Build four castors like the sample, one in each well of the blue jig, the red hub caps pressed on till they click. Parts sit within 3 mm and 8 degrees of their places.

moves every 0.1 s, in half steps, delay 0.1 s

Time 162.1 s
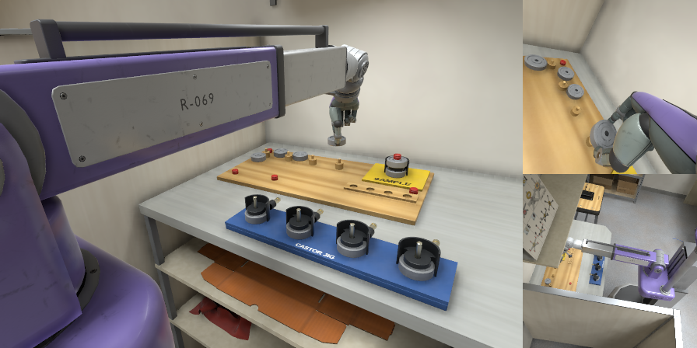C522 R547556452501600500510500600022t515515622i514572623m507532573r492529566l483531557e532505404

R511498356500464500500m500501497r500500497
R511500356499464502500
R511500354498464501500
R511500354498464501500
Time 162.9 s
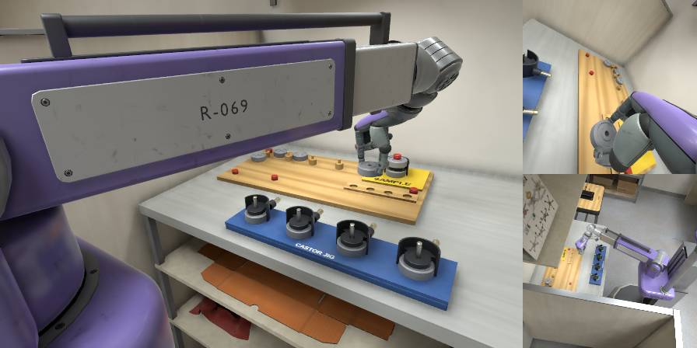C522 R551555394501600501461499592022t514515622i514572623m507533570r492529564l483531557e543505356

R509500357496464501500
R512500358498464501500
R510500369498466501500
R509502386496470501500
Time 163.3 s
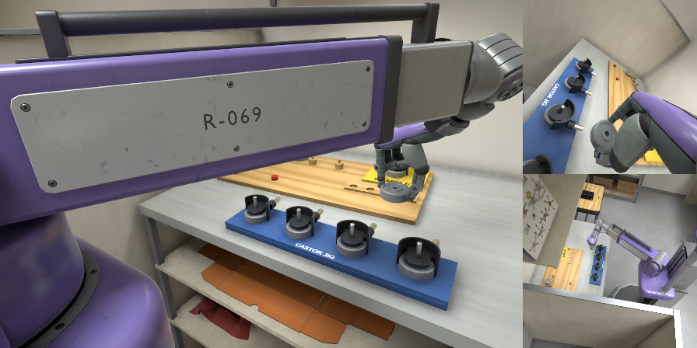C522 R553555367501600502440499580022t514515622i514572623m507533570r492529564l483531557e549505337

R507500411496478501500
R504500439496486501500
R503500466498492501500
R500502485
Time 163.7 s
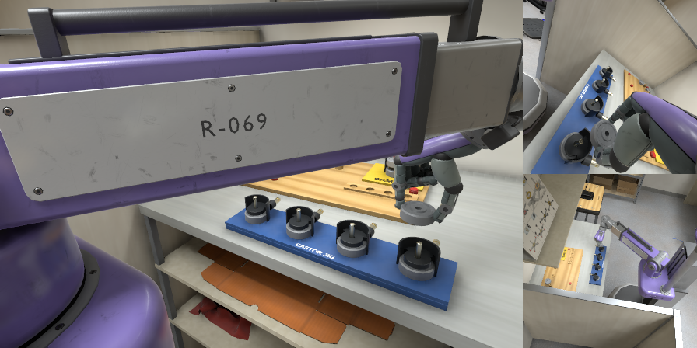C522 R554555353500600501432500573022t514515622i514572623m507533570r492529564l483531557e551505328

R501500496498498501500
R499500498
hold
hold
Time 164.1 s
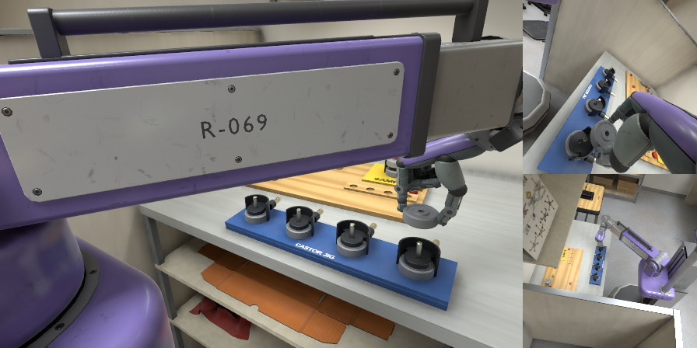C522 R554556352500600500431500572022t514515622i514572623m507533570r492529564l483531557e552505328

hold
hold
R499500502
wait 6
R497506490
R495514481
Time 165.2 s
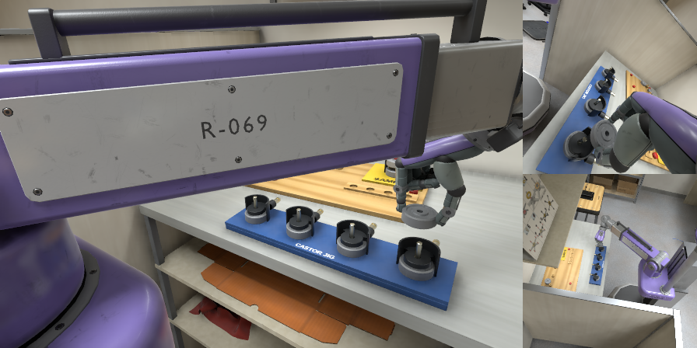C522 R554556353500600500431500572022t514515622i514572623m507533570r492529564l483531557e551506328

R493518473
R493518473
R495514481
R497512490
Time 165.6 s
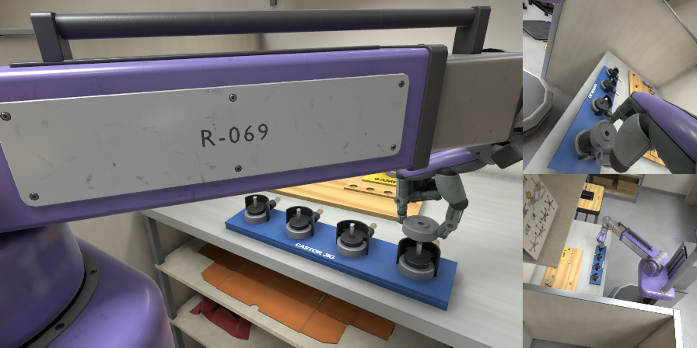C522 R552559348500600500431500572022t514515622i514572623m507533570r492529564l483531557e550508324

R499508496
R499506498
R500506500
R500506500
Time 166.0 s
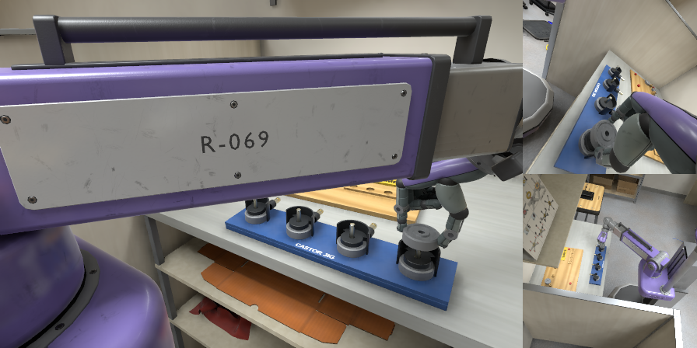C522 R552562347500600500431500572022t514515622i514572623m507533570r492529564l483531557e550510323

R500504500
hold
hold
hold
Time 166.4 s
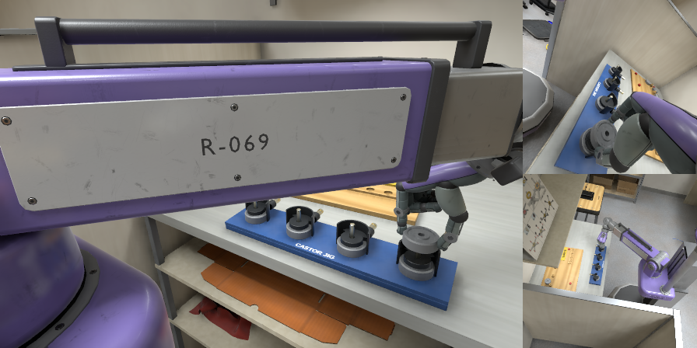C522 R552563347500600500431500572022t514515622i514572623m507533570r492529564l483531557e550511323

R500502500
R500504500
R498510499
R498512499t500518496i503480496
R499512498t500506499i501493499r500500499
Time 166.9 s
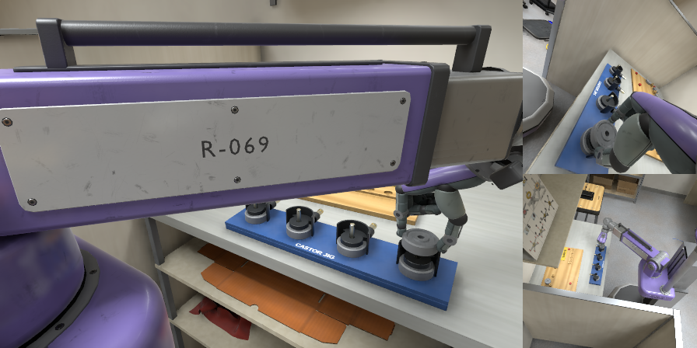C522 R552564347500600500431500572022t514515622i514572623m507533570r492529564l483531557e550512323

R500508500t500499500i500501500r500500501
Rr499500500
Rt500499500r500500499
Rt500499500i501500500r500500499
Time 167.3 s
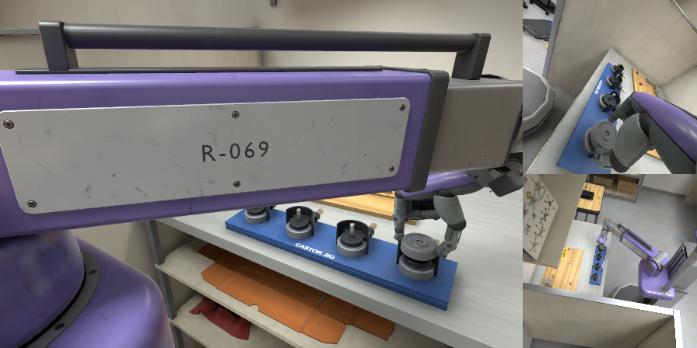C522 R552566347500600500431500572025t514513622i514575623m507533570r492528565l483531557e550514323

Rt500497500i500502500
Rt501494500i500508500m500500504r500500503l500500503
Rt501492499i500514499m500501505r500499505l500500505
Ri500511499m499502511r499502509l500501510
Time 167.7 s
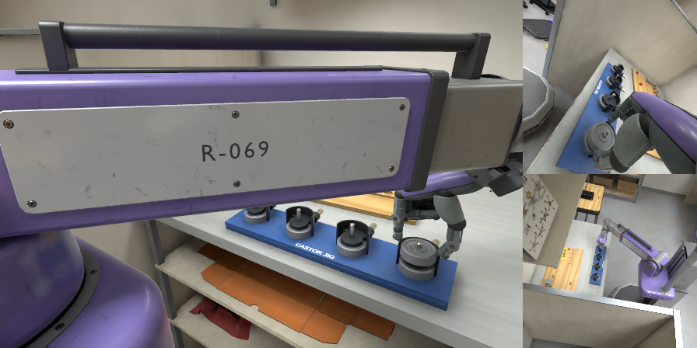C522 R552566347500600500431500572034t514508622i515582623m507533573r492528567l483531559e550514323

R500496500t500498500i500505500r499502507l500500506
R500488500t500502500m499503508r499501504
R500478500t500503500m500502507r500501503l500500502
R498474501t500503500m500501503r500501503l500501502
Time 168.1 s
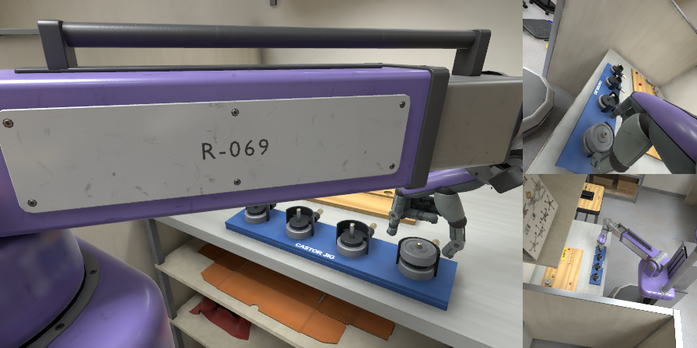C522 R552563347500600500431500572040t515507622i515587622m506536583r491530574l482531565e550512323

R497476505i500499500m500501502l500501502
R493484529500502500500m500500502r500501502l500501505
R488494557500506500500t500501500
R479500593500510500500m500500502l500501502
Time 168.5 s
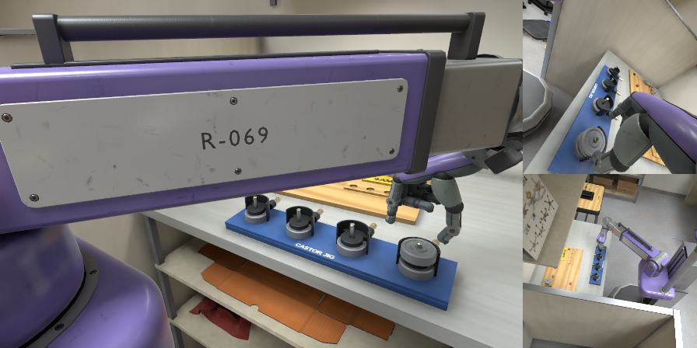C522 R551560353500600500432500573037t515508622i515586623m506536586r492531578l482532569e549509328

R474500619500514500500l500501501
R472498634502514499500
R471498638502516499500
R469498641502516499500l500500501
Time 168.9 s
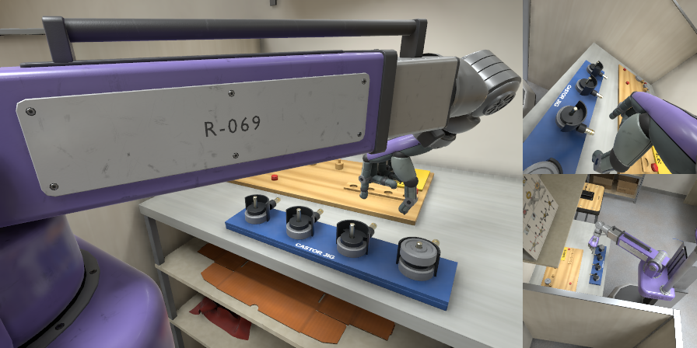C522 R546560378500600499439501579037t515509622i515586623m506536587r492531578l482533570e543509347

R469498641502516501500
R471498638504516501500
R471500638504516499500
R469500639502516499500
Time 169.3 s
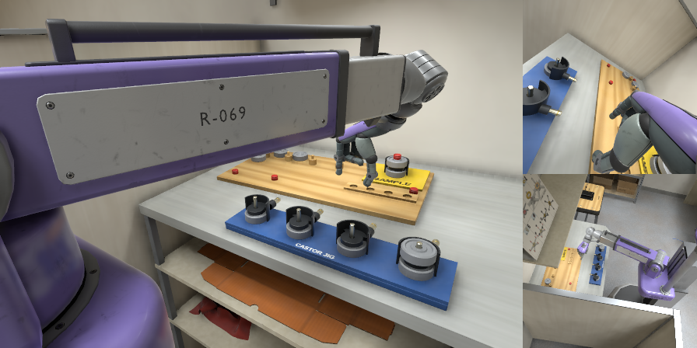C522 R541560403500600499447501585037t515509622i515586623m506536587r492531578l482532570e539509364

R469498641502516499500
R471498640502516499500
R471498638504514499500
R471502638504516499500
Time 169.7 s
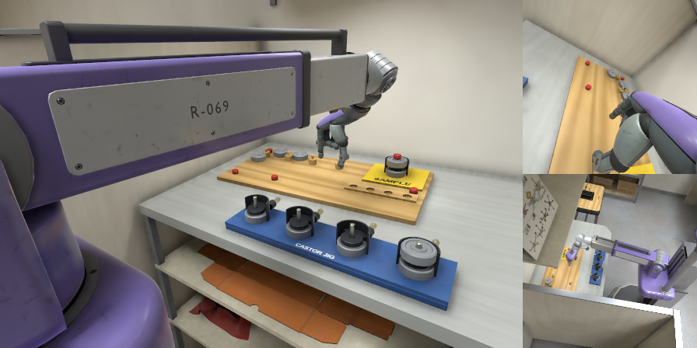C522 R535560432500600499456501590037t515509622i515586623m506536587r492531578l482532570e534509387

R471504638502516499500
R471510638502516501500
R471514638502516499500
R473516629504514499500
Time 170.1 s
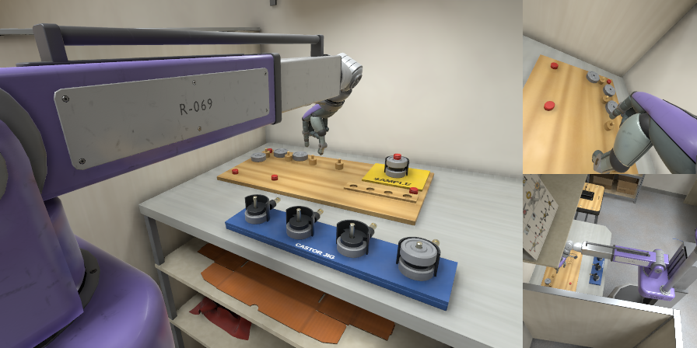C522 R528562463500600499467501595037t515509622i515586623m506536587r492531578l482532570e527511418

R476516620504512499500
R480514594502510499500
R486510570502510499500
R492504541
